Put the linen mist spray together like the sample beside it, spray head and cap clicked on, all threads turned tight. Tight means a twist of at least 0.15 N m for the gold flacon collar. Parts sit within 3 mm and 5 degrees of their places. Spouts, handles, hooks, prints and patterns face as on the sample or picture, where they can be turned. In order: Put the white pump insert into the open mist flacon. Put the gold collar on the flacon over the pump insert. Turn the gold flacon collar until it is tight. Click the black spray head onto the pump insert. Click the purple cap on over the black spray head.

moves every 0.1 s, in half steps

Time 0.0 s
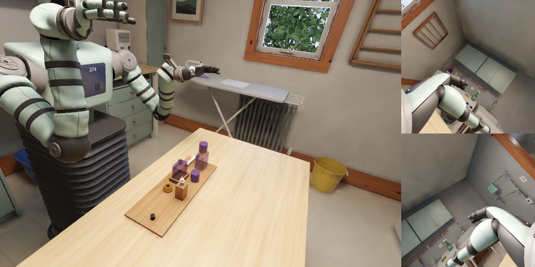C529 R463502365599497512512483402081t513490603i518589604m503590605e423582364 L509539438539493408410519460080t513510603i518411604m503411605e461611505

R505504496 L503504498
hold
Ri501500500
Rm501500500
Ri502500500m502500500
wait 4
R504506499498498501500i500499500
R509518498495490506500t500506501i500491501m500494500
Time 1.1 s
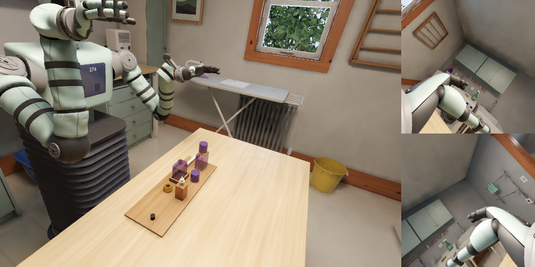C529 R463502365599497513512483402081t513490603i520589604m505590605e423582364 L509539438539493408410519460080t513510603i518411604m503411605e461611505

R516534498490478513500t500511501i500486501m500488500
R526558498481460522500t500512501i500486501m500488500
R536578498474446532500t500512500i500488500m500488500
R540590500468438537500t500511500i500496500m500488500
R544596502467432540500t500505500i500497500m500495500
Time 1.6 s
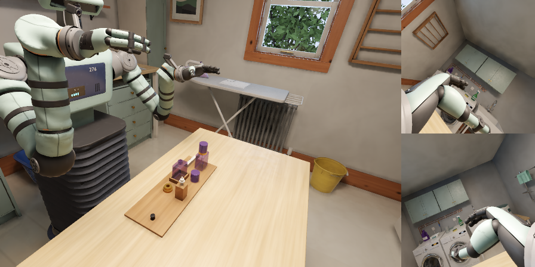C529 R469519367584525548554472420054t513506605i520571606m505573605e413590357 L509539438539493408410519460080t513510603i518411604m503411605e461611505

R545598503467430540500t500505500i500497500m500495500
R544598505467430540500t500507500i500495500e475484461
R546598508466430541500t500501500i500499500e493470468
R547598509465432537500t500506499i500496499m500496499e506462475
R546598511458434517500t500499500i500501500m500499500e516480498
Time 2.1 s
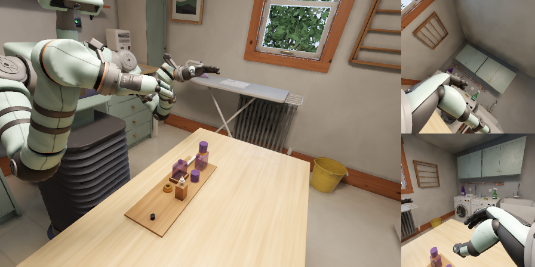C529 R479547370525566570597484480043t513512605i520567605m505568605e410586350 L509539438539493408410519460080t513510603i518411604m503411605e461611505

R544598512452434496500e523496520
R542598516450434487500i500502500e525502529
R540598517450432483500e526500531
R538598517450432483500e524498532
R538598517450434483500e524498535
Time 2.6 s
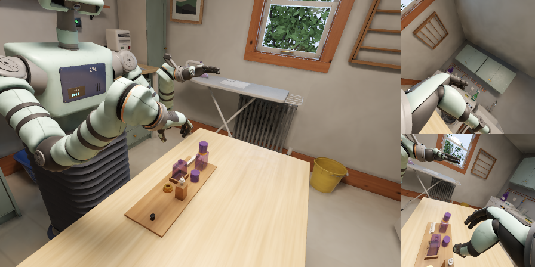C529 R488575374497592538584482550044t513511605i520568605m505567605e419584359 L509539438539493408410519460080t513510603i518411604m503411605e461611505

R535590513455440484500e521500534
R531580511462448486500e511502522
R527564509469458489500e503502508
R520550507476468491500e499506506
R514534502482480493500e497508502
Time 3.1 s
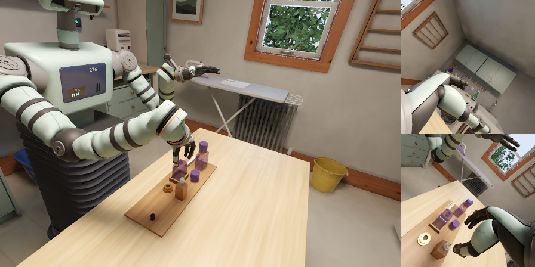C529 R494594377498600504551497586044t513511605i520568605m505567605e424582366 L509540438539493408410519460080t513510603i518411604m503411605e461611505

R510520500492490496500e492510496
R509510498496496498500
R508506497
hold
hold
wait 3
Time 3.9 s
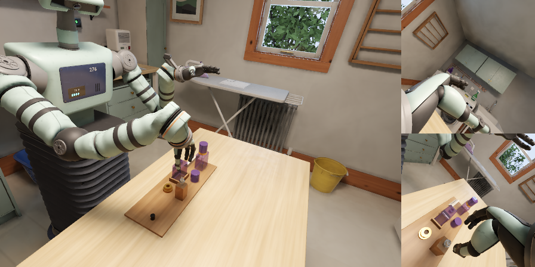C529 R495597377500600500546500589044t513511605i520568605m505567605e424582366 L509539438539493408410519460080t513510603i518411604m503411605e461611505

R508506494
hold
R508506497
hold
hold
R505526494t500502500i500499500m500499500
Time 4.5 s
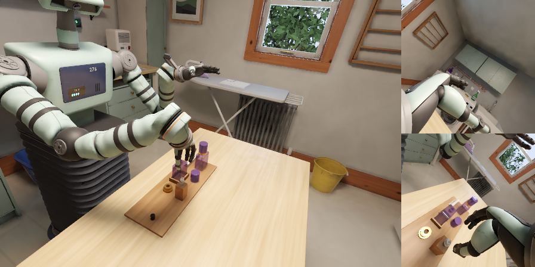C529 R495597377500600500546500589044t513511605i520568605m505567605e424582366 L509539438539493408410519460080t513510603i518411604m503411605e461611505

R506548491501500502500t500505500i500495500m500495500e480526493
R507560492t500505500e476528488
R505560494t500505500i500495500m500495500
R504548495t500505500i500495500m500495500
R505530496t500504500i500495500m500495500
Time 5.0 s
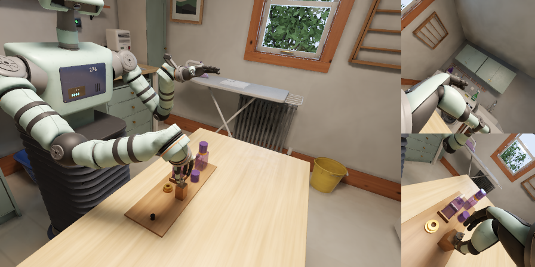C529 R495610376499600500546500589032t513517605i520562605m505561605e421586366 L509540438539493408410519460080t513510603i518411604m503411605e461611505

R506516498t500504500i500496500m500495500
Rt500505500i500496500m500495500
Rt500505500i500496500m500495500
Rt500505500i500496500m500495500
Rt500505500i500495500m500495500
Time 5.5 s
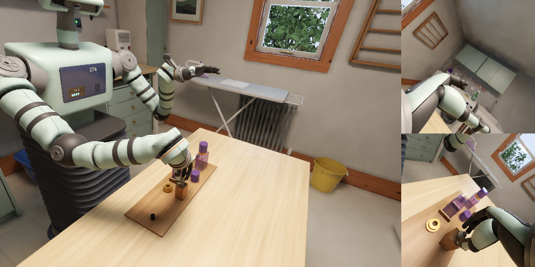C529 R495612376500600500546500589019t513523605i520555605m505553605e421587366 L509539438539493408410519460080t513510603i518411604m503411605e461611505

Rt500505500i500495500m500495500
Rt500505500i500495500m500495500
Rt500501500i500495500m500495500
Ri500495500m500499500
Rt500504499i500499500m500499499
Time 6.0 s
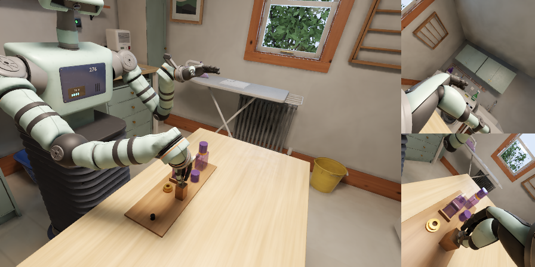C529 R495611376500600500546500589010t513526605i520549606m505548606e421586366 L509539438539493408410519460080t513510603i518411604m503411605e461611505

Rt500509497i500499499m500498498
Rt500511497m500497498
Rt500509498i499497499m500496499
Rm500495498
Rt501508498i499496499
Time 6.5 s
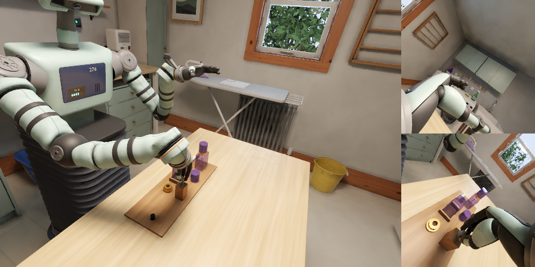C529 R495611376500600500546500589007t513530604i520549605m505548606e421586366 L509539438539493408410519460080t513510603i518411604m503411605e461611505

Rt501509497i499495498m500494497
R506504498t501511496m499493497
hold
Rt501509497i499496499
Rt501507498i500497499m500495498
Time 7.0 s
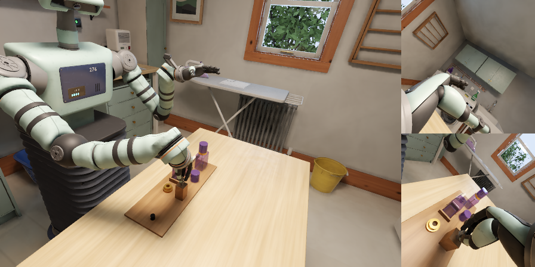C529 R495611376499600500546500589005t513530604i520549605m505548606e421586366 L509539438539493408410519460080t513510603i518411604m503411605e461611505

hold
hold
R508484497
R506460498500498500500
R506440498
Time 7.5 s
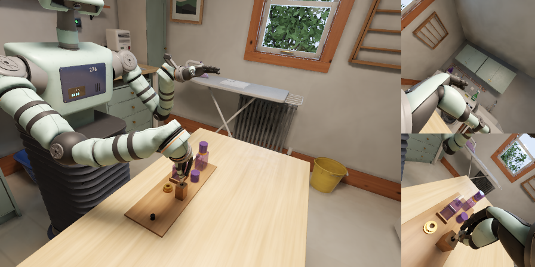C529 R495605376500600500546500589006t513530604i521549605m505548606e422585365 L509539438539493408410519460080t513510603i518411604m503411605e461611505

R506428501500496500500
R502430516500492500500
R501442537503490500500
R497464562503488500500
R495482579501484502500t500509497i499496499m500494497e504514522
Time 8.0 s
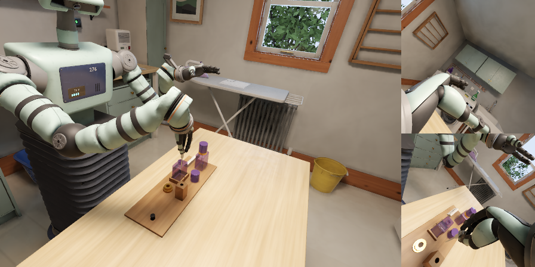C529 R494590384500600500539500592006t513530604i521549605m505548606e425578364 L509539438539493408410519460080t513510603i518411604m503411605e461611505

R495492576500486500500t500510497e503512518
R497496560500490500500e497504500
R498504534501492502500i498495498m500493496e495506494
R502512513e493512498
R505510504e492510496
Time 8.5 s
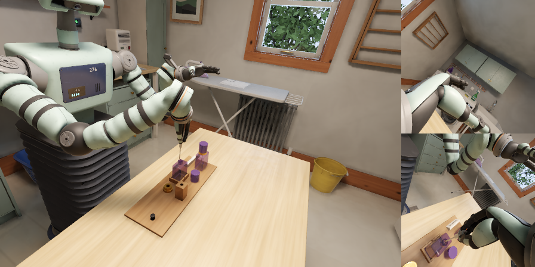C529 R492589399499600500530500595006t513530604i520548605m506548606e427579368 L509539438539493408410519460080t513510603i518411604m503411605e462612505

R506506498502500499500t500508498i499497499m499494497
R505504496
hold
Ri500497499
hold
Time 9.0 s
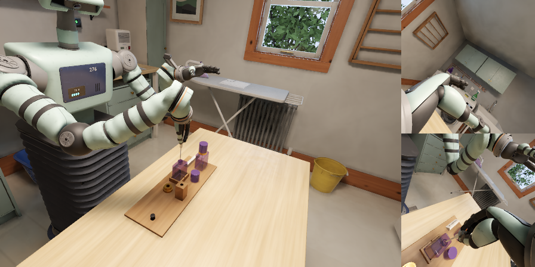C529 R492589399500600500530500595006t513530605i520549605m505548606e427579368 L509539438539493408410519460080t513510603i518411604m503411605e461611505

hold
R505512494504500499500
R506522491506500498500
R504542492506500498500e479528486
R505558496e476532488
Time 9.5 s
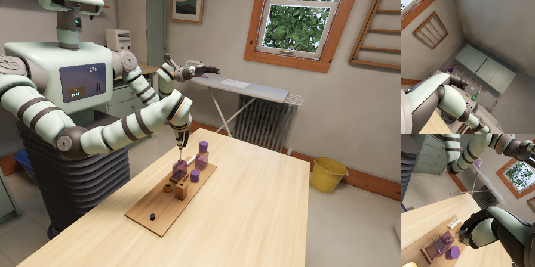C529 R492594398501600504530496595006t513530605i520549605m505548606e425582367 L509539438539493408410519460080t513510603i518411604m503411605e461611505

R505556496
R504546499
R504538499e484520492
R505532496e484512485
R505530496e485514486
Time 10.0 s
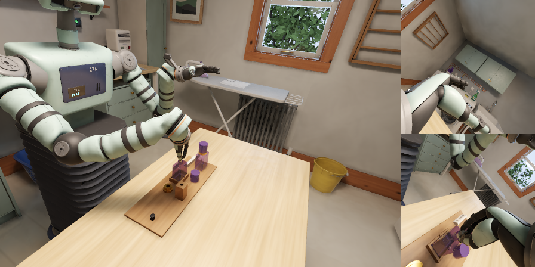C529 R492606398501600504530496595006t513530605i520549605m505548606e422586367 L509539438539493408410519460080t513510603i518411604m503411605e461611505

R503522498
R503514498
hold
hold
R506506498t500506498i499498500m500495498
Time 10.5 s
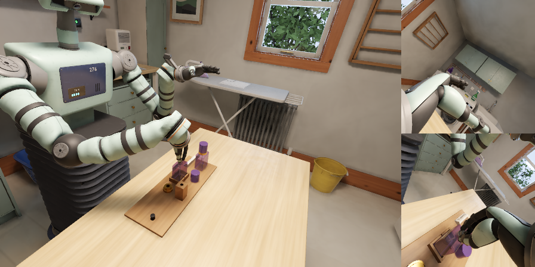C529 R492608398501600504530496595006t513530605i520549605m505547606e421587367 L509539438539493408410519460080t513510603i518411604m503411605e461611505

Rt500502499i500499500m500498499
Rt500499500i500501500m500501500
Rt500499500m500502500
Rt500498500i500503500m500503500
Rt500498500i500503500m500503500
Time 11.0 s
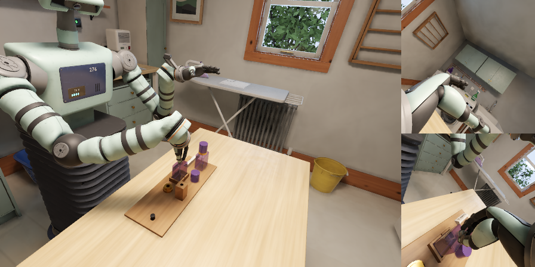C529 R492608398501600504530496595009t513528605i520550605m505549605e421587367 L509539438539493408410519460080t513510603i518411604m503411605e461611505

Rt500494500i500506500m500508500
Rt500489500i500513500m500512500
Rt500485500i500516500m500515500
R505494496500496500500t500486500i500514500m500514500
R502474493498488501500
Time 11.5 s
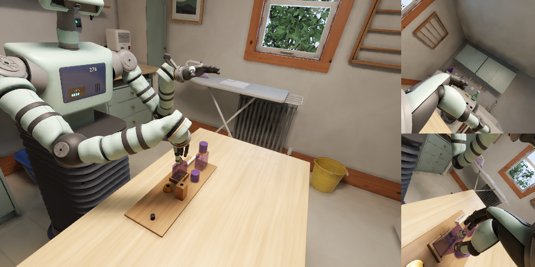C529 R492606398501600504527496596043t513512605i520568605m505567605e422587367 L509539438539493408410519460080t513510603i518411604m503411605e461611505

R494464479498474501500
R479470456497456500500
R469496439497442500500
R469536436496436501500
R479564448496442501500
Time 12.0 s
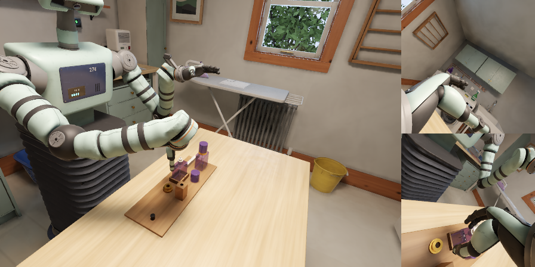C529 R484606385500600501481499598048t513510605i520570605m505569605e424578362 L509539438539493408410519460080t513510603i518411604m503411605e461611505

R494574472498458501500
R504566489498474501500
R508548497497484500500
R508528497499492498500
hold
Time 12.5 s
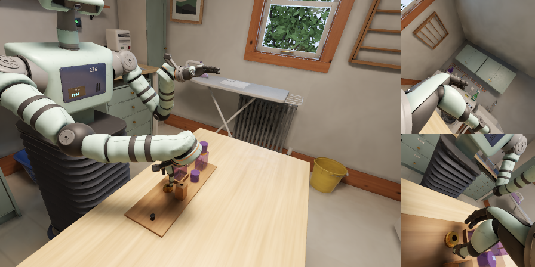C529 R483618383500600500462500592048t513510605i520570605m505569605e426579367 L509539438539493408410519460080t513510603i518411604m503411605e461611505

hold
hold
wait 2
R509520496t500506500i500495500m500495500
R509534496
R509540498i500495500m500495500
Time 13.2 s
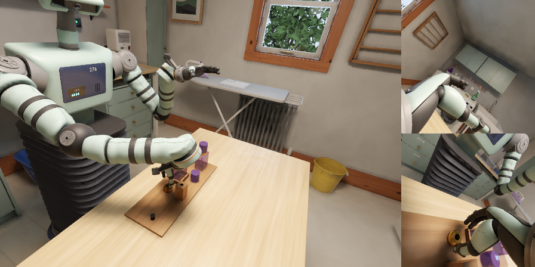C529 R483621383500600500462500593041t513513605i520567605m505566605e426580368 L509539438539493408410519460080t513510603i518411604m503411605e461611505

R509542498498500501500t500505500i500495500m501495500
R509532496t500504500i500495500m501495500
R510520497t500504500i500495500m500495500
R510514497t500505500i500495500m500495500
Rt500505500i500495500m500495500
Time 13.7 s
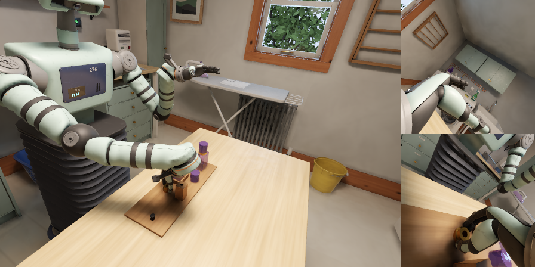C529 R483627383499600499462501593028t513519605i520559605m505559605e427581370 L509539438539493408410519460080t513510603i518411604m503411605e461611505

Rt500499500i500495500m500495500
Ri500495500m500499500
Rt500508498i499498499m500497498
Rt501511498
Rt501512498i499499499m500497499
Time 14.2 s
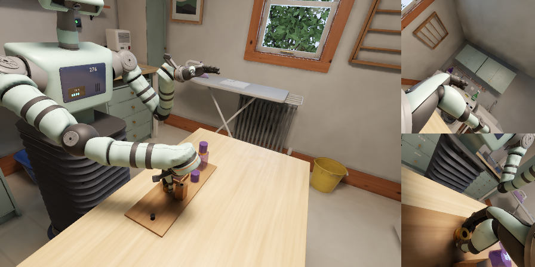C529 R483627383500600499462501593024t513519605i520556605m506556605e427581370 L509539438539493408410519460080t513510603i518411604m503411605e461611505

Rt500508498i500497499
Rm500495499
Rt500507498i499496499
hold
R509506496
Rt500509498m499495498
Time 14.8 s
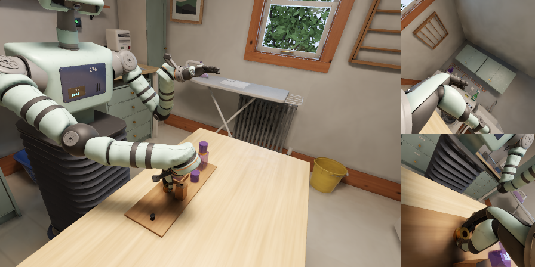C529 R483627383500600499462500593022t513521604i520555605m506556605e427581370 L509539438539493408410519460080t513510603i518411604m503411605e461611505

hold
Rt501511498i500496500m499494498
hold
Rt501513497i500495499m500493498
Rt501514496i499494498m500491497
Rt501516496i499493498
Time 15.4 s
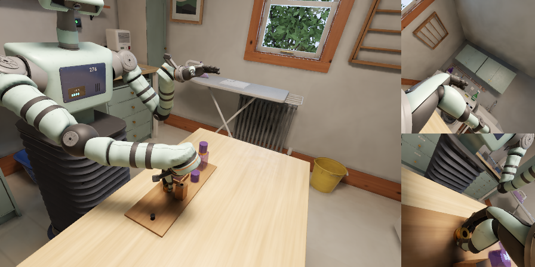C529 R483627383500600499462500593021t512522604i520555605m505556605e427581370 L509539438539493408410519460080t513510603i518411604m503411605e461611505

R510504497
R509484496500502500500
R509460496500504500500m500490496
R508440497500506500500
R506424498500508500500
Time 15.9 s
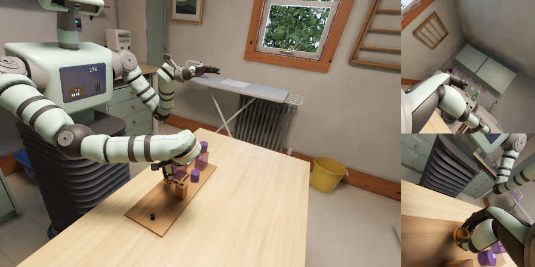C529 R483615383500600499466501594021t512522604i520555605m505556605e426579366 L509539438539493408410519460080t513510603i518411604m503411605e461611505

R509420506503512500500
R518424517503520500500
R530440540501532502500
R542460559500542500500
R542492559500538500500
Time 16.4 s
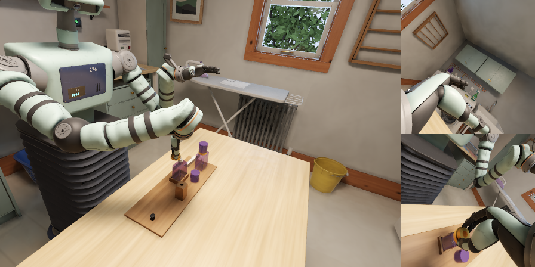C529 R489599394499600499492501600021t512522604i520555605m505556605e427574364 L509539438539493408410519460080t513510603i518411604m503411605e461611505

R535520546502528499500
R524530525502516499500
R512524506
R506514498502502499500
hold
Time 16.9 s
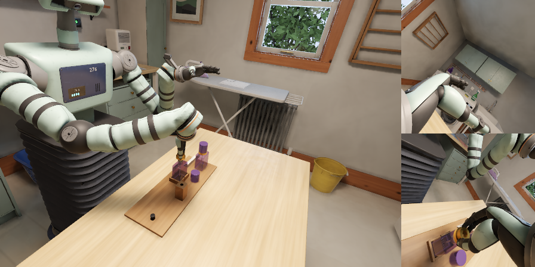C529 R492603399499600500503500600021t512522604i520555605m505556605e427577368 L509539438539493408410519460080t513510603i518411604m503411605e461611505

hold
hold
hold
R505512494
R504520492502494499500
R506520495502480499500
